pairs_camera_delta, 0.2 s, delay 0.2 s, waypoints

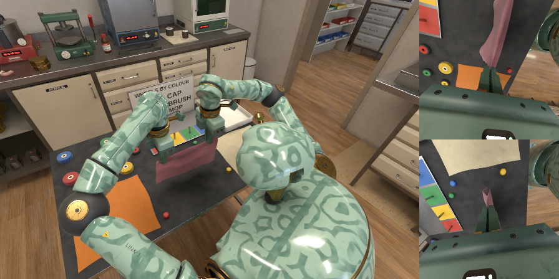R -1 1 773, -2 73 68, 55 58 -60, 2. L -154 65 699, -3 73 68, 54 58 -61, 3. Base. Camera 691, 2 -73 -68

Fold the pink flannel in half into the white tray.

R: position x=+0 y=+0 z=+0 rotation rx=+0.1 ry=+0.0 rz=+0.0 grip=-2 | L: position x=-1 y=+0 z=+0 rotation rx=+0.1 ry=-0.2 rz=-0.2 grip=+3 | base forward=-1 left=-6 turn_left=+0.0
